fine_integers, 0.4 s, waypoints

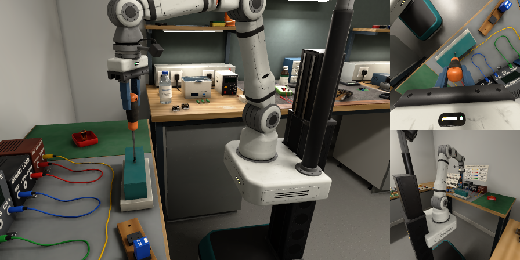R 524 186 266, 1 0 -100, 54 84 1, 31. Base. Camera 478 882 481, -17 -90 -39, -98 17 2
52447,18642,26564,8833,30071,64,3083,0,0,0

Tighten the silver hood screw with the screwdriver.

52631,18705,25940,22148,22281,37,2109,0,0,0
